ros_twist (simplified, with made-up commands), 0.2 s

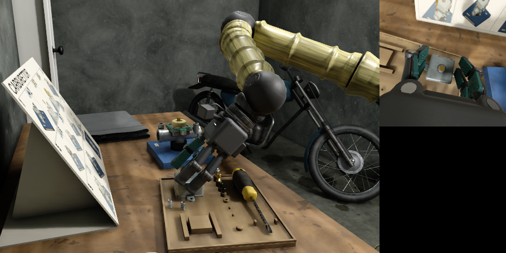R 702 10 870, 68 5 -73, 7 -100 0, 70. Camera 746 655 1164, -8 -96 -28, -100 8 1

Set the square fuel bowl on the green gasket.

twist: {linear: {x: 0.000, y: 0.000, z: 0.000}, angular: {x: 0.00, y: 0.00, z: 0.00}}
gripper: {position: 0.050}
